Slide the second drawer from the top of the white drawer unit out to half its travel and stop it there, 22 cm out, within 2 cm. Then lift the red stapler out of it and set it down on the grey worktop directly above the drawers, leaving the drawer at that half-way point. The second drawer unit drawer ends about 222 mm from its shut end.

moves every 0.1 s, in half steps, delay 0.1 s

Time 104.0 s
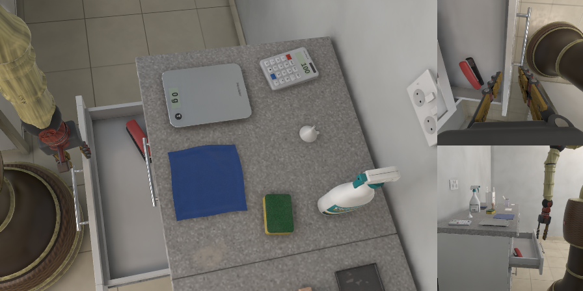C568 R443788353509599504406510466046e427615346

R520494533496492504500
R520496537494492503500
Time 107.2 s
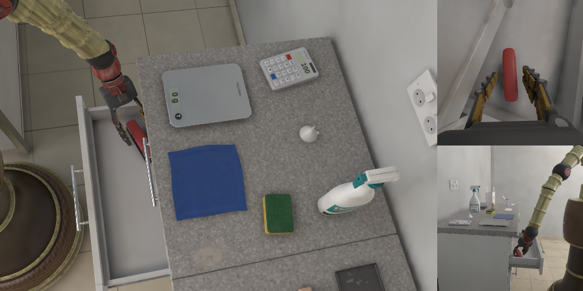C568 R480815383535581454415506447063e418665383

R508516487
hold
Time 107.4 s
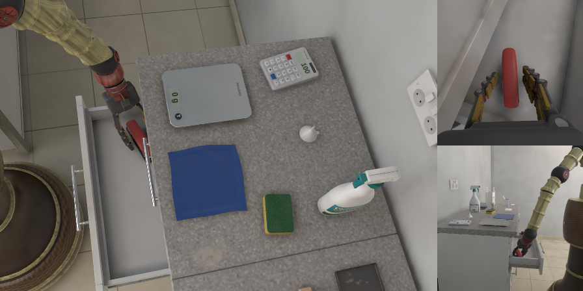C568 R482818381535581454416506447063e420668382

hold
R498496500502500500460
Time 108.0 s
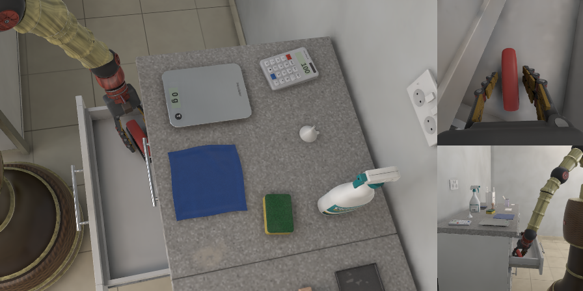C568 R482819381535582454416507447061e420669382

R498496500500500500460
R498496498500500500460
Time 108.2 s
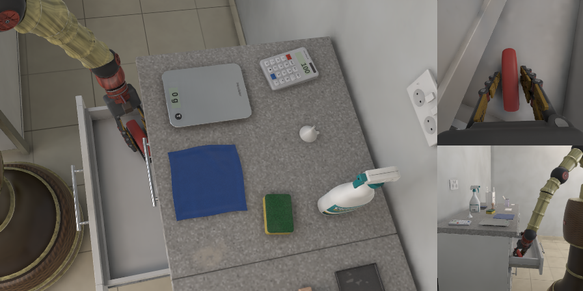C568 R482819381535582454416507447047e420669382

R498496498500500500462
hold
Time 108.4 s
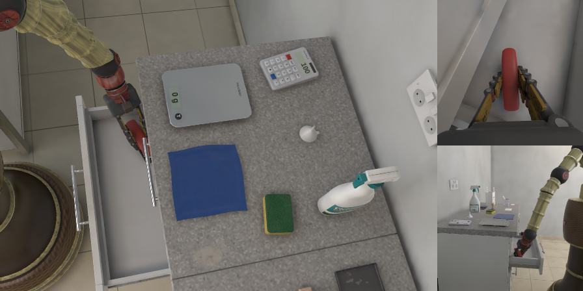C568 R482819381535582454416507447035e420669382

hold
hold
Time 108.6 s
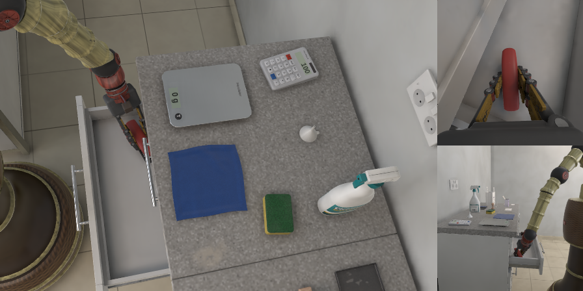C568 R482819381535582454416506447035e420669382

hold
hold
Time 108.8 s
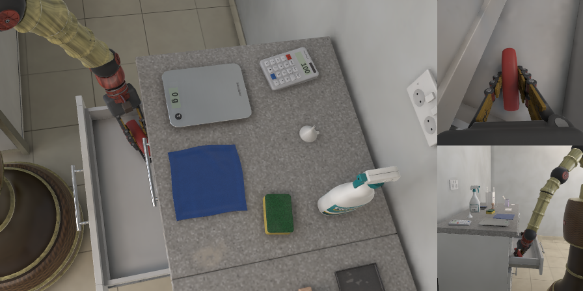C568 R482819381535582454416507447034e420669382

hold
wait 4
R481472492
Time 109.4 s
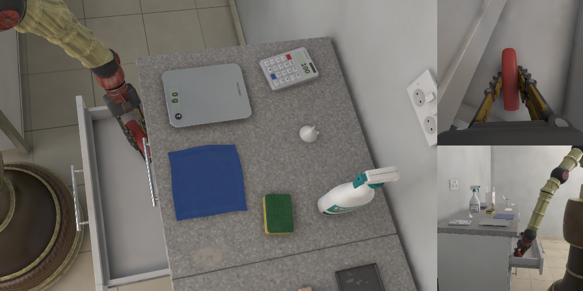C568 R482819381535582454416507447034e420669382

R461444485
R444416479
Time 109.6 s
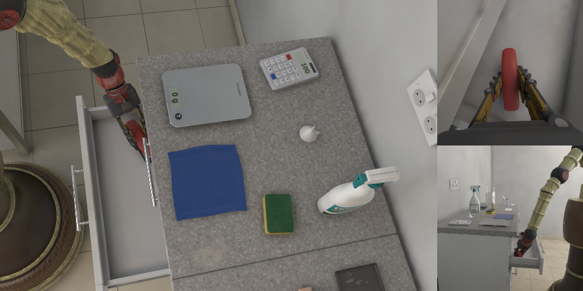C568 R481818380535582454416506447034e419667382

R437402472
R441394467500500500500
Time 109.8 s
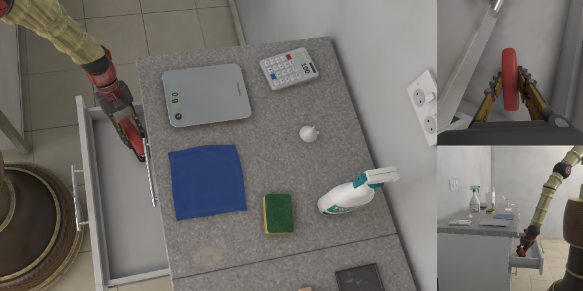C568 R475811379536582455416507446034e416659380

R454390462498498500500
R467386458498496502500
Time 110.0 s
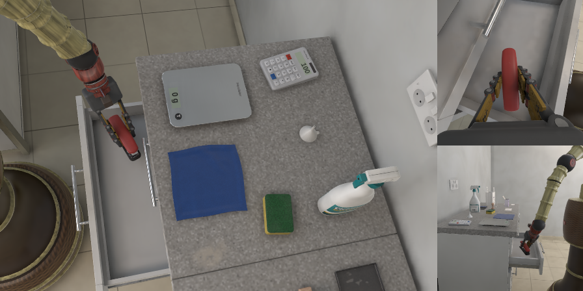C568 R469800376536582456416508446034e411648378

R477384457498496502500
R485382454498496502500
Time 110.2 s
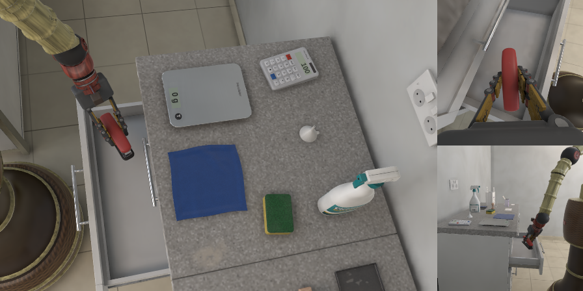C568 R466789372537582456417508444034e407637374

R488384450498496500500
R492382451498494500500
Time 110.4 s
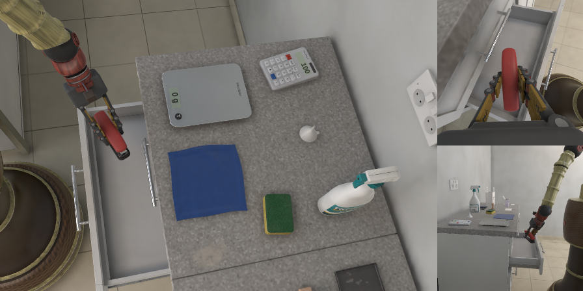C568 R464778368538582457418507443034e403626369

R493382453498494500500
R501382454498494500500
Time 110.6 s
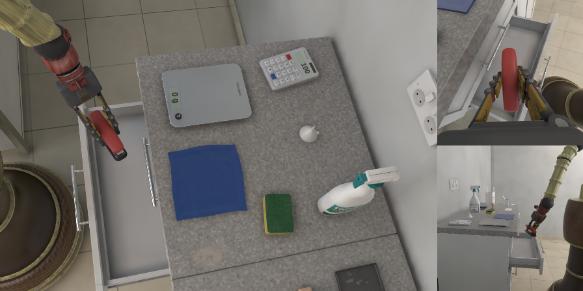C568 R463767363539582458420508441034e398616363

R514388453498494502500
R541396457498494502500
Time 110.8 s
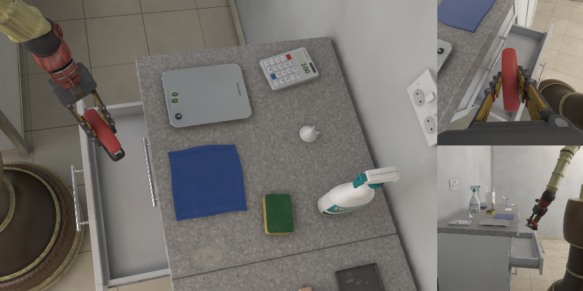C568 R462755359540582459422508438034e394607358

R569410464498494502500
R596436475498494500500
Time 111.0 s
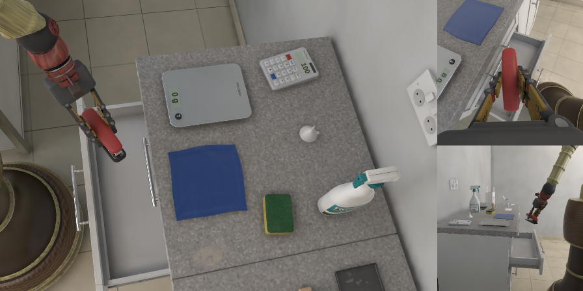C568 R465745354541582460423507436034e391599353

R611460485498494500500
R618480492498494498500
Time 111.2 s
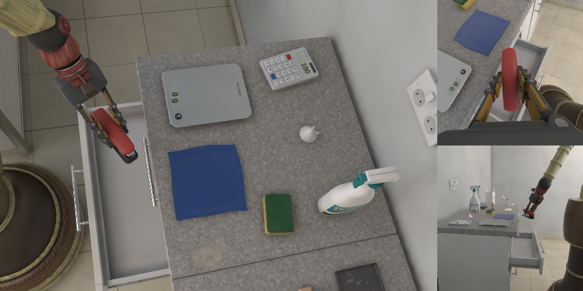C568 R474738352541582461425507435034e393595351

R621488498498492498500
R621494498500492498500
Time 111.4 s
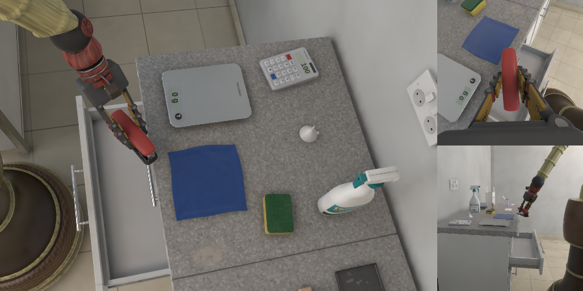C568 R487736351542582461426506433034e400596351

R621494498500492498500
R621494498502492498500
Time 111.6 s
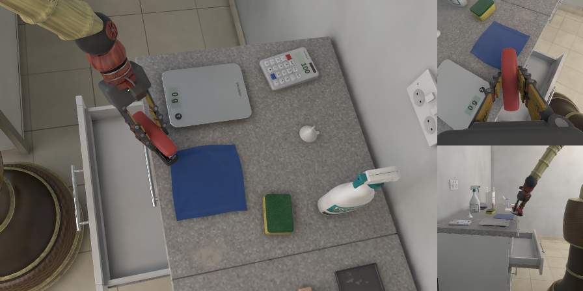C568 R499737351542582462427506431034e407598352

R621494500500492496500
R623494500500492496500
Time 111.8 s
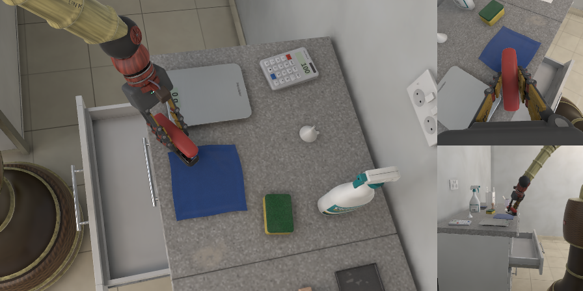C568 R511737350543582463429506430034e415601352

R623496502500492498500
R623496500502492498500
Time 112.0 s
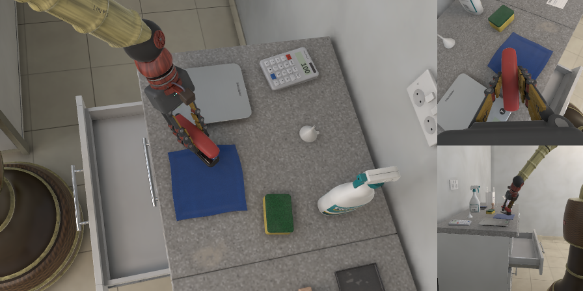C568 R523737350545582464431506428034e422604353

R623496500502492498500
R623494498500490498500
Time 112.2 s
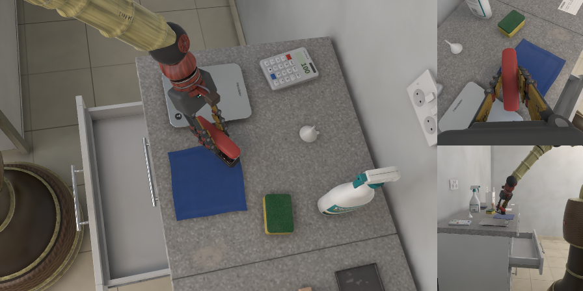C568 R536737350545582465433506426034e430608353

R623494500500490496500
R621498500500492496500
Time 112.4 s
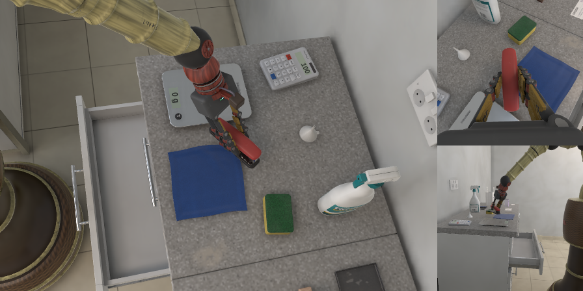C568 R548737350546582466435506425034e437612353

R615506499502492496500
R599520500
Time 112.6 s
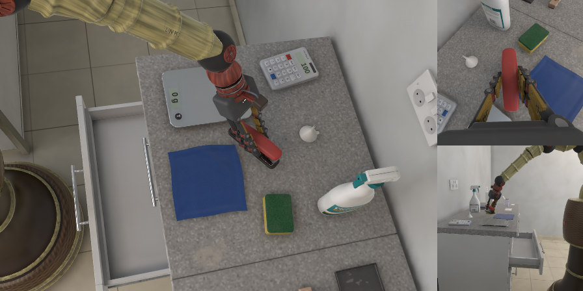C568 R560738350547582467437506423034e444618353

R575534499500496498500
R544540499
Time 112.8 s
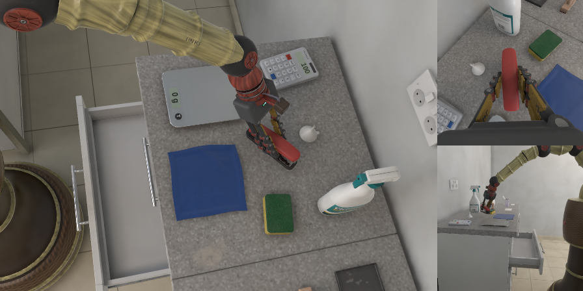C568 R571740350548582469438506422034e451624352

R520534500
R502520500
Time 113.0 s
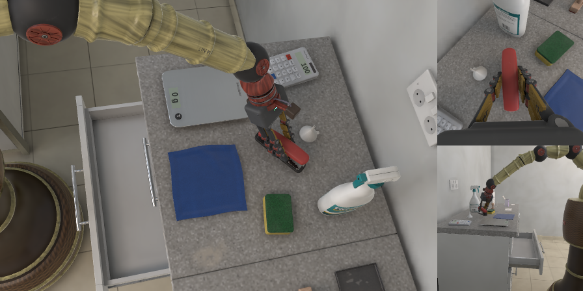C568 R576745350548582469438506421034e455631352

hold
R498494500
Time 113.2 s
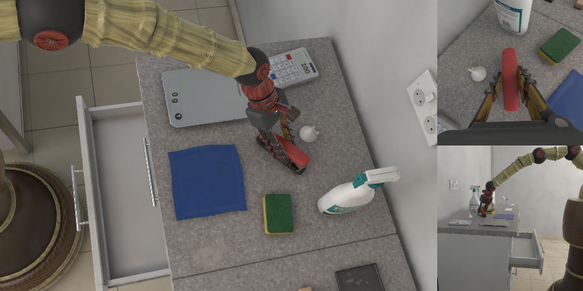C568 R577748350548582469439506421034e455634353

hold
hold
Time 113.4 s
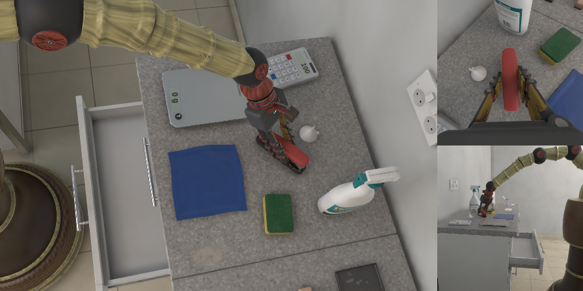C568 R577747350549582469439507421034e455634353

R498496498e516498502
hold
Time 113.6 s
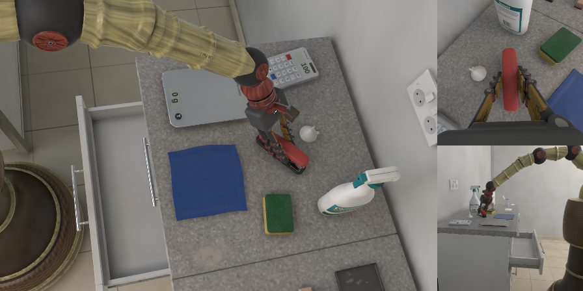C568 R577748350549582469439506421034e455634353

hold
hold
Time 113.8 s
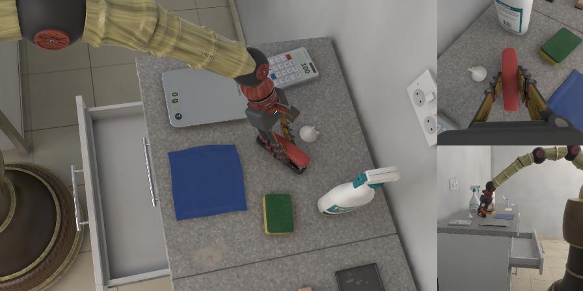C568 R577748350549582469439506421034e456633353

R496500498
R496504498
R496508498
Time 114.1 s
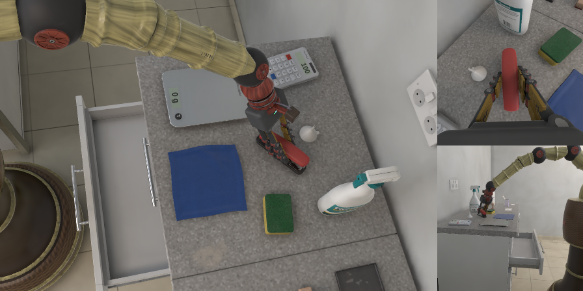C568 R577748350549582469439506421034e456633353

R498508500
R498508500
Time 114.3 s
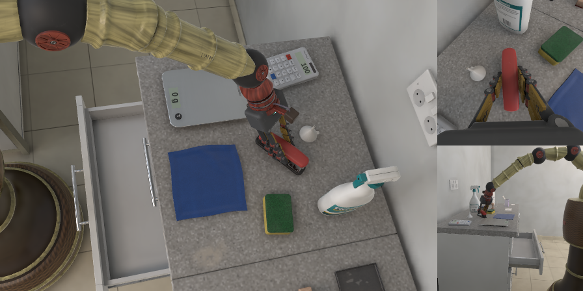C568 R577749350549582469439506421034e456634353

R496496498
hold
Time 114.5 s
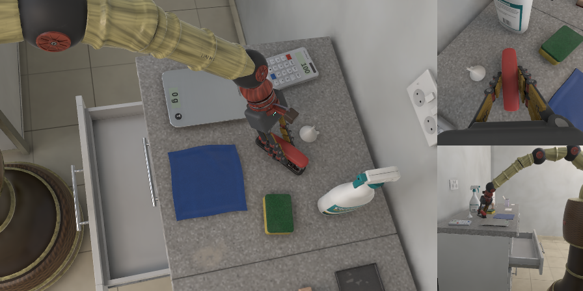C568 R577749350549582469439506421034e456635353

hold
hold
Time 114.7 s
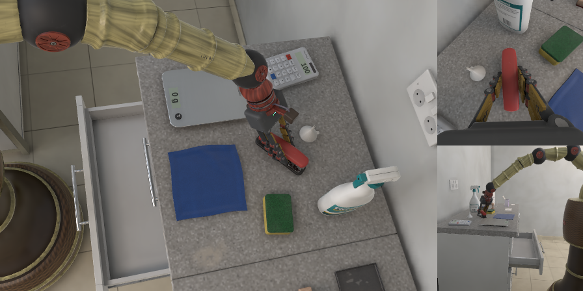C568 R577749350549581469439506421034e456634353

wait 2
R498496498500500500524
hold
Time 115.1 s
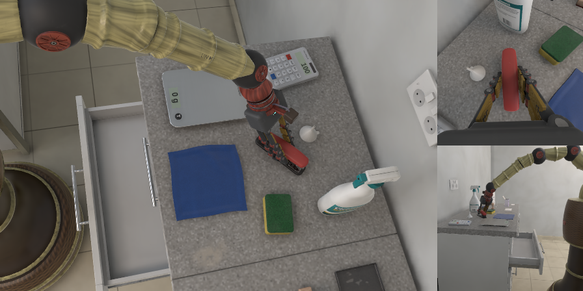C568 R577749350549581469439506421034e456634353

hold
R498496498502500500500
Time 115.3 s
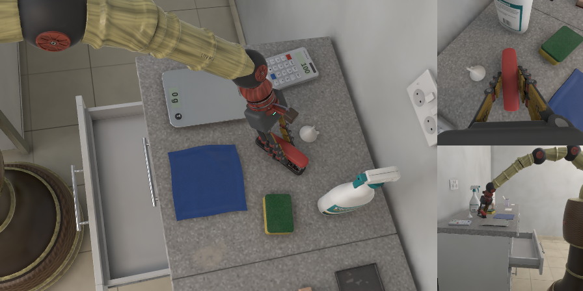C568 R577749350549581469439506421034e456635353

hold
hold
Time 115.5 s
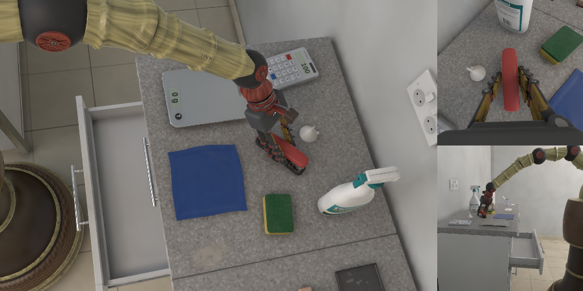C568 R577749350549582469439507421046e456635353

R496496500
hold
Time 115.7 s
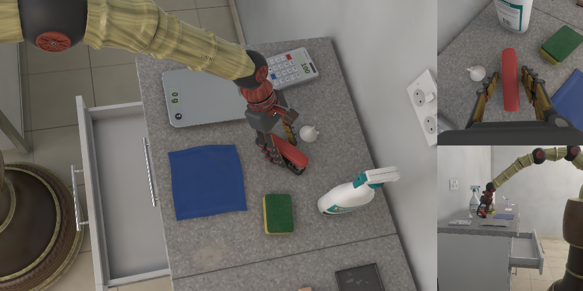C568 R577749350549582469439507421058e456634353

hold
R488478503
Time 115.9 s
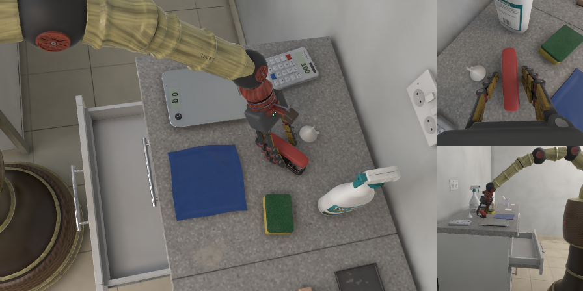C568 R577749350549582469439507421058e456634353

R477450511
R463418520
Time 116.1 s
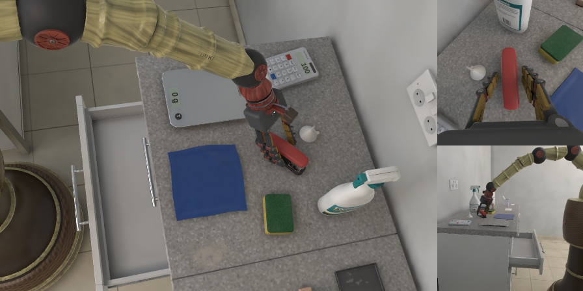C568 R576748351549582469439507421058e456633353

R455404525
R451404524
